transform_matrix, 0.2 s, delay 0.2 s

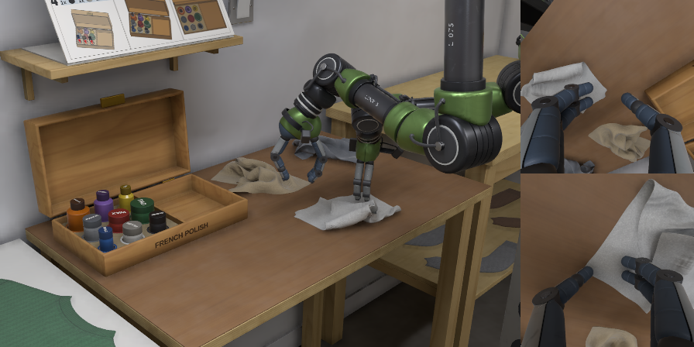R 409 5 840, -1 2 -100, -53 85 2, 40, tips 0 -29 146, 12 28 147, -12 28 147. L 400 244 951, 0 0 -100, 64 77 0, 40, tips 0 29 146, 12 -28 147, -12 -28 147. Base. Camera -589 1193 1527, 70 -60 -39, -64 -77 1
right matrix: -0.850 -0.528 -0.008 0.409 -0.528 0.849 0.023 0.005 -0.005 0.024 -1.000 0.840; gripper: 0.040; thumb: 0.000 -0.029 0.146; index: 0.012 0.028 0.147; middle: -0.012 0.028 0.147
left matrix: -0.769 0.640 -0.001 0.400 0.640 0.769 -0.001 0.244 0.001 -0.001 -1.000 0.951; gripper: 0.040; thumb: 0.000 0.029 0.146; index: 0.012 -0.028 0.147; middle: -0.012 -0.028 0.147
base: 0.000 0.000 0.000

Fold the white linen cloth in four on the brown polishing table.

right matrix: -0.850 -0.527 -0.008 0.410 -0.527 0.849 0.024 0.006 -0.006 0.024 -1.000 0.833; gripper: 0.039; thumb: 0.000 -0.028 0.145; index: 0.012 0.027 0.147
left matrix: -0.769 0.640 -0.002 0.400 0.640 0.769 0.000 0.244 0.001 -0.001 -1.000 0.951; thumb: 0.000 0.030 0.146
